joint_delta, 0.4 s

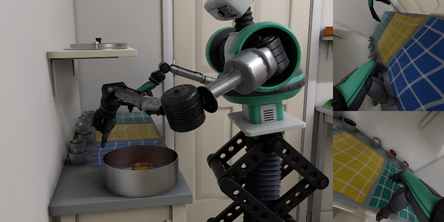R joints -21 49 37 123 57 -72 5, 405 -438 881, 0 0 -100, 100 0 0, 96, tips 15 -12 123, 21 106 124, 4 106 125, -13 107 122, -28 104 102. L joints 71 29 -73 92 69 -54 -32, 542 -25 858, 30 5 -95, -10 99 1, 56, tips 15 2 124, 15 -95 125, 6 -44 74, -10 -40 66, -22 -39 59. Torso joints 236. Base. Camera 378 1169 1211, -5 -98 -21, -100 6 -2

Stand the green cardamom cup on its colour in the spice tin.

R500500501500501500500500 L512441518356555509391501t500500500i500500500m500500500r500500500l500500500
